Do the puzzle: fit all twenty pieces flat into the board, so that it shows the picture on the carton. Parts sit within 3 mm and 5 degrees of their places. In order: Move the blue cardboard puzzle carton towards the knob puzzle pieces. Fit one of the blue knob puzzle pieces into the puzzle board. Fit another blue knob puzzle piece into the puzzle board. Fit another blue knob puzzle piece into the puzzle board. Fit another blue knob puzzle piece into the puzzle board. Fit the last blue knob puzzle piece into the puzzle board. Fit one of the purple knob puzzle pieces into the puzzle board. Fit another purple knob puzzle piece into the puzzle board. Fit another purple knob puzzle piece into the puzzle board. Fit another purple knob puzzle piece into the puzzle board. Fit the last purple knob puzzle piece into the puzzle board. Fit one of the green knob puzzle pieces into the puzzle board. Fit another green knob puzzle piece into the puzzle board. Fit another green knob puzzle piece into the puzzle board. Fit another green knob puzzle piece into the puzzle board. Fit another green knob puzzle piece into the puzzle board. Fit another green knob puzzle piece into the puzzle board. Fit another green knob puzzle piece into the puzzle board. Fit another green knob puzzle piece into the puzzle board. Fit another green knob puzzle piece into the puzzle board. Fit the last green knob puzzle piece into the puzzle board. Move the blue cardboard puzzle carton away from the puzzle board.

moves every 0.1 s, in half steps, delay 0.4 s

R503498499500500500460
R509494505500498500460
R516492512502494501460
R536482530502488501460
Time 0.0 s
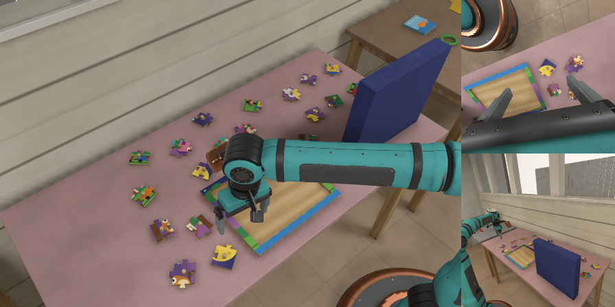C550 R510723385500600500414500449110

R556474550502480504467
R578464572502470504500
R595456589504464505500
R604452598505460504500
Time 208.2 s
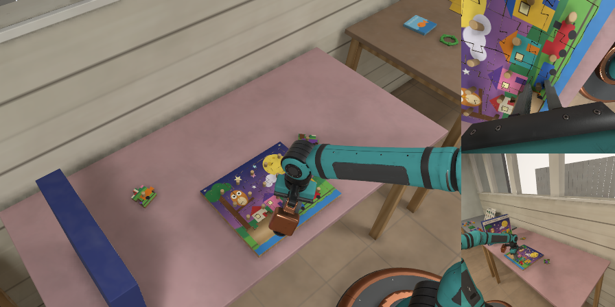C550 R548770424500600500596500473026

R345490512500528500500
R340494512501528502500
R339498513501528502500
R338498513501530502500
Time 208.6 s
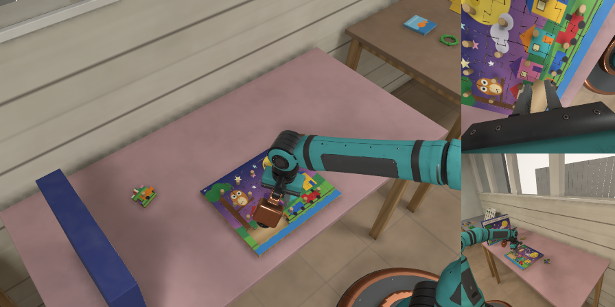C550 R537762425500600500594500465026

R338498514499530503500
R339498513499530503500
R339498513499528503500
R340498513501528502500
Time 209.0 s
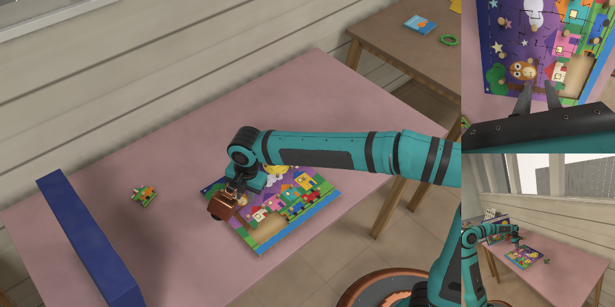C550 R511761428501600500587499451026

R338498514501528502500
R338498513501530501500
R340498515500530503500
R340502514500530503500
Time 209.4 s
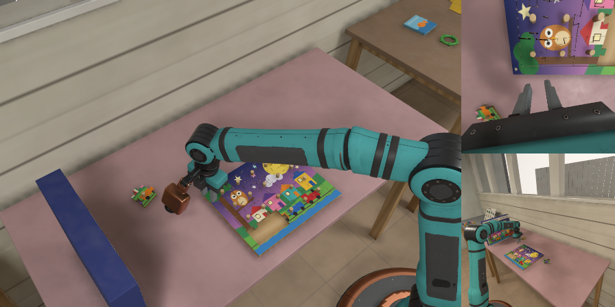C550 R484761430501600500577499437026

R345506514500528503500
R360518512502524501500
R386524511500520500500
R422528508499514502500
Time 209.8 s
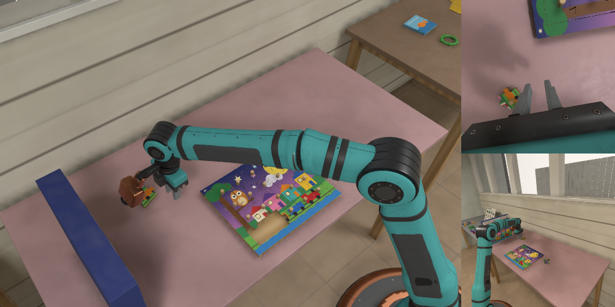C550 R457761432501600500566499424026

R455522504
R480512502501504503500
R494504499
hold
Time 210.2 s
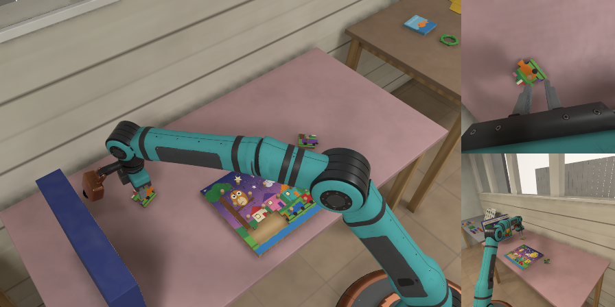C550 R433764434501600500554500416026

hold
hold
R511498504
R522502510
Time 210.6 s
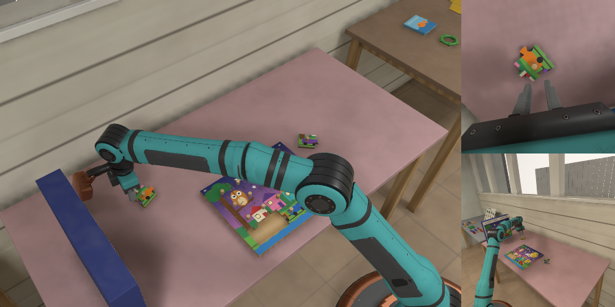C550 R427767435500600500550500414026

R537514519
R546524524
R542528522
R532524516
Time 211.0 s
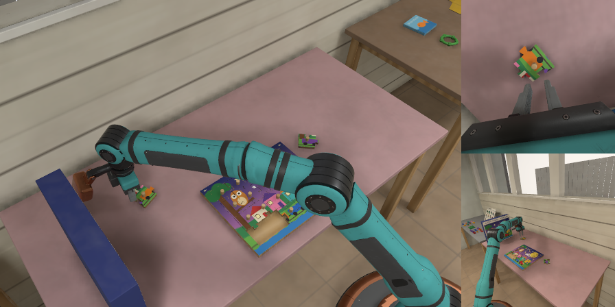C550 R427767435500600500550500414026

R518516508
hold
hold
R503496499500500500474
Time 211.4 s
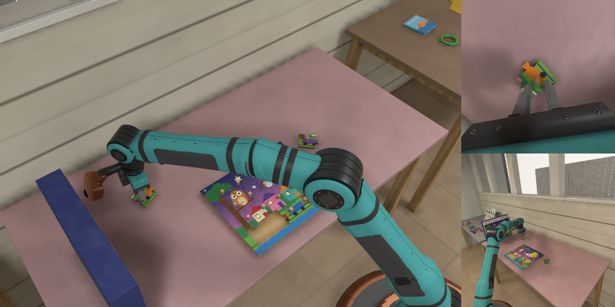C550 R434771439500600500550500414026

hold
hold
hold
hold
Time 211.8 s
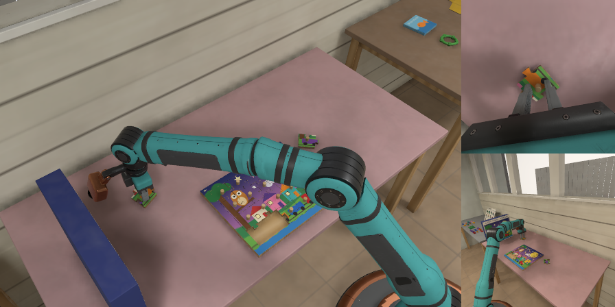C550 R435773440500600500550500414024

hold
R503482499
R505466499
R518442497500502500500
R537428492
R570434483500506500500
R604450474500510500500
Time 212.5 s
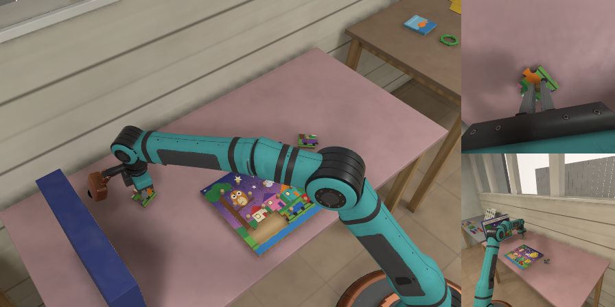C550 R435773440500600500550500414011

R633470467500514500500
R654482463500516500500
R662490460500516500500
R667494459500516500500
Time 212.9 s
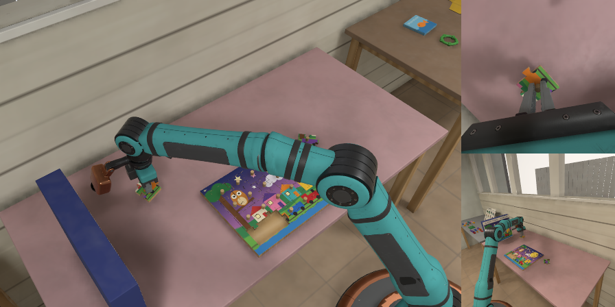C550 R442763438500600500549500413011

R669494459500516500500
R668494459501516498500
R667494460501516498500
R667496458499516497500
